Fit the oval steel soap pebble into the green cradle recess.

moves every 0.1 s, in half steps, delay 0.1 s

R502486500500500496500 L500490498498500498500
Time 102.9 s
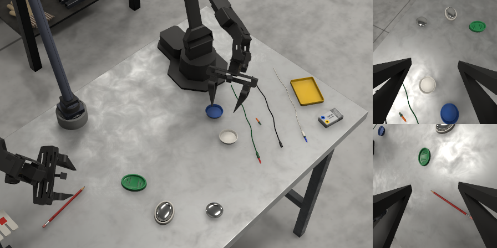C551 R430841470547584527495533406066 L534840534475578443408500540066

L495490486
L484488467496498498500
L468488440498496498500
L450492415498496498485
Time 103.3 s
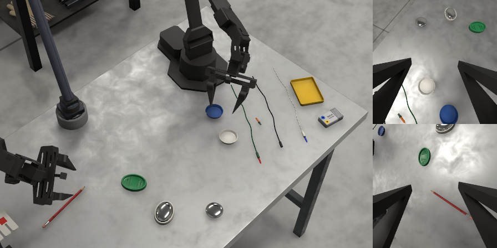C551 R430841470547584527495533406066 L532840533476579443408500539066

L431496397500496496500
L416498384502498496500
L405500374504498496500
L401504371504498496500
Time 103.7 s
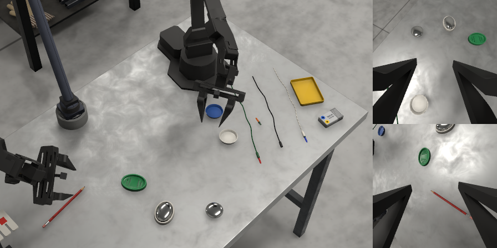C551 R430841470547584527495533406066 L524840520478580444407499536051

L401508371504496496500
L401514371506496496500
L403520370506496496500
L405530370506498496500
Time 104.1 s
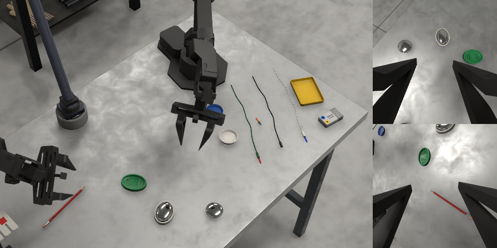C551 R430841470547584527495533406066 L510843501481583447405498532051

L415538380504498496500
L428544391
L446542414498498498500
L466536438
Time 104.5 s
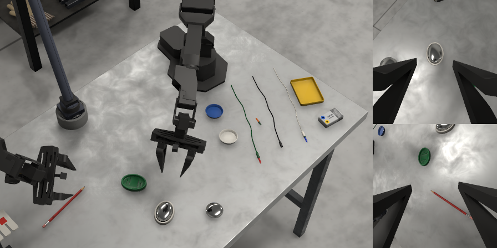C551 R430841470547584527495533406066 L496851481483585451405499530051

L479522459
hold
hold
hold
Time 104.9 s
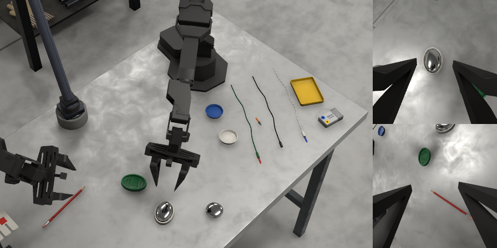C551 R430841470547584527495533406066 L493857476484586451405499530051

L495484488
L495498482496500498500
L494518474498498498500
L492540466498496496500
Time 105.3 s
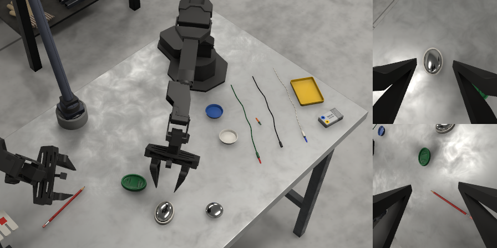C551 R430841470547584527495533406066 L493858476484586451405500530051

L492554465500496496500
L490556467500496496500
L492550474
L493542484498498498500
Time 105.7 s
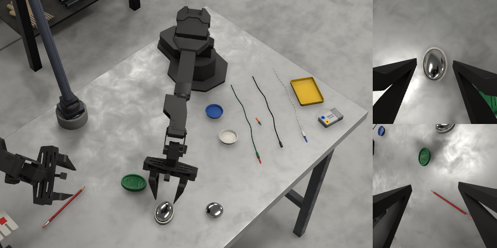C551 R430841470547584527495533406066 L493867472487587453404501528051

L495530492498500498500
L496516496
hold
hold
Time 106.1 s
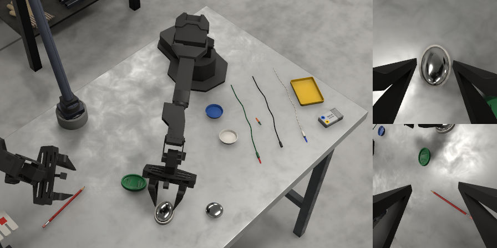C551 R430841470547584527495533406066 L492875471489588454404502527051

hold
L496504498
L494514498498502498500
L494520498
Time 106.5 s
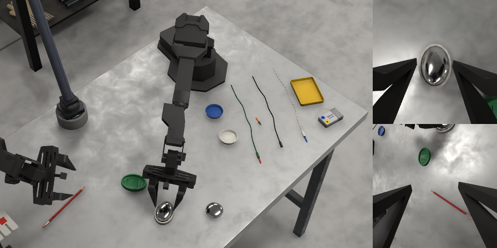C551 R430841470547584527495533406066 L492876471489588454404502527051

L494518498
L496512498
L498508498
hold
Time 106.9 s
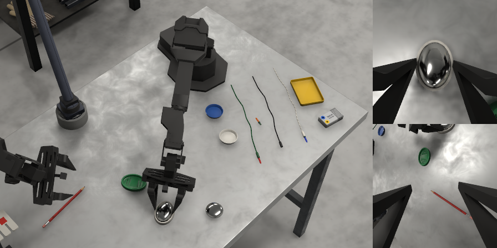C551 R430841470547584527495533406066 L492880471489588454404503528051

hold
hold
L498498500498502500486
hold
hold
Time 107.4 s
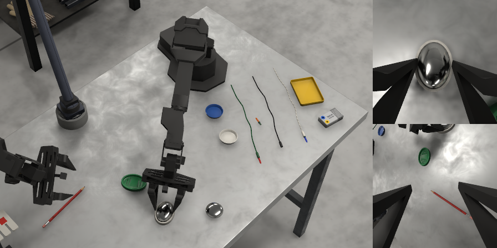C551 R430841470547584527495533406066 L492880471489588453404503528049

L500498500
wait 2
L498452494494502500490
L495412488488504501500
L495392490486512503500
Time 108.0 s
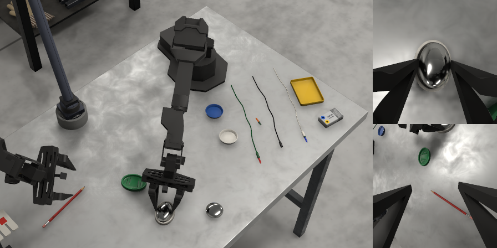C551 R430841470547584527495533406066 L492880471489588453404503528044

L493376490484522503500
L489368493482534505500
L486372503484544503500
L481380511486554503500
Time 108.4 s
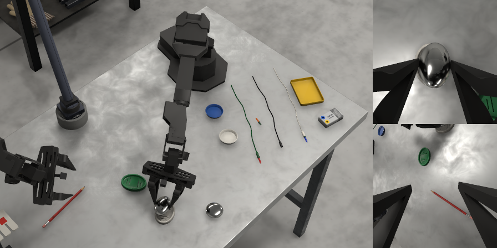C551 R430841470547584527495533406066 L490874473483588456409503541044

L475388518486560505500
L471396522486564505500
L470408526488566505500
L468434530492566505500
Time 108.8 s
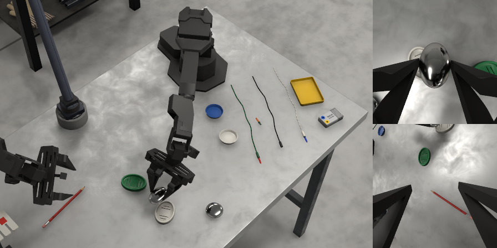C551 R430841470547584527495533406066 L487867478469588465428502570044

L466460534496568504500
L462470537496568504500
L460478537498568504500
L459486539498568504500
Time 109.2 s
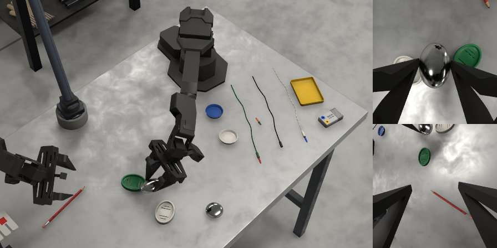C551 R430841470547584527495533406066 L482865484457588480460501592044

L457492541498570504500
L457498539498566504500
L458508537498560504500
L464518533498546504500
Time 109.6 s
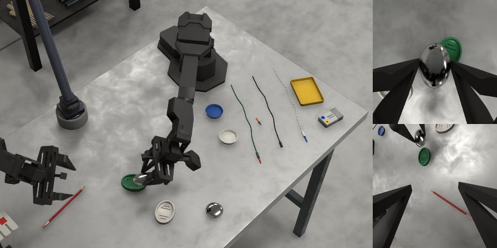C551 R430841470547584527495533406066 L476867492452588498496500600044

L472526526498532504500
L479524517498518502500
L487520511
hold
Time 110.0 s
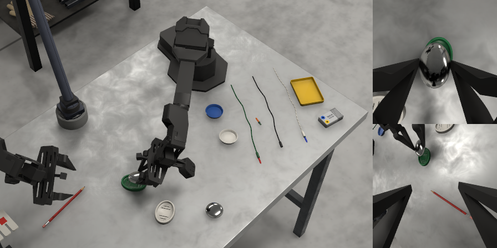C551 R430841470547584527495533406066 L473873496452588507514499599044

hold
L494492498
hold
L492490499498502502500
L484488497496508502500
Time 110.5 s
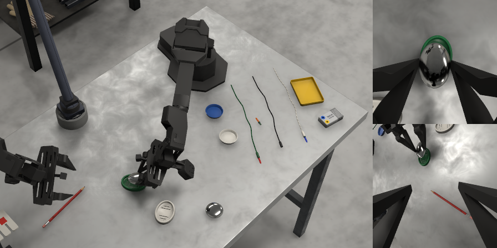C551 R430841470547584527495533406066 L473875496453588508514499599044

L476486498496514504500
L472488496496516504500
L472492494496516504500
L477498492
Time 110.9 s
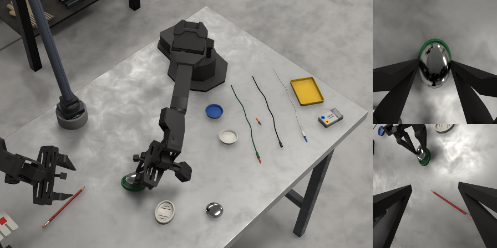C551 R430841470547584527495533406066 L470876497453587511520498598044

L481500491494508502500
L487502493494504502500
L492502497496502502500
L494500498
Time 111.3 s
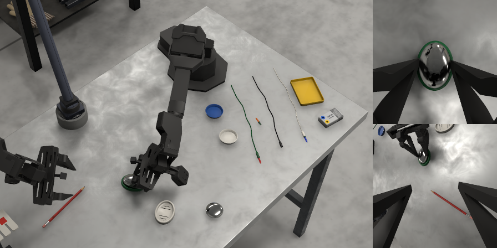C551 R430841470547584527495533406066 L469879497453587513524498597044

L494496500498500502510
L494486496496500502508
L494478494494500502500
hold
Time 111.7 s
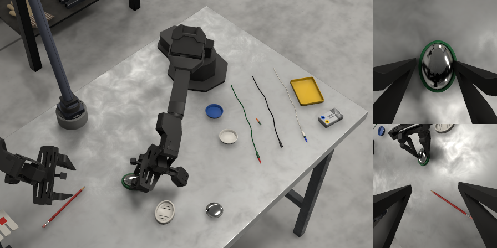C551 R430841470547584527495533406066 L469880497453587513524498597052

hold
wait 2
L500450496
L508424497494500504500
L520390503
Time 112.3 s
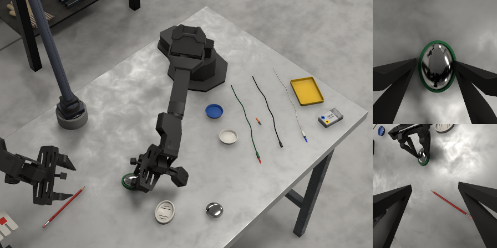C551 R430841470547584527495533406066 L469880498453587514524498597052

L534360506490498507514
L553340510488498507500
L565338518488498507500
L568354521
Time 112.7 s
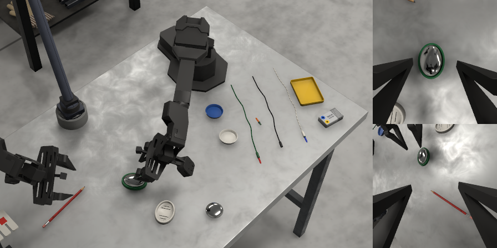C551 R430841470547584527495533406066 L474866500451586514524497597065

L558376520
L539408515
hold
hold
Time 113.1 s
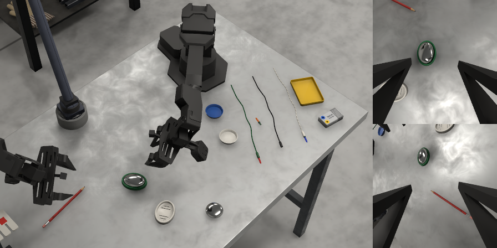C551 R430841470547584527495533406066 L482854502450585514523498597066

hold
hold
hold
hold
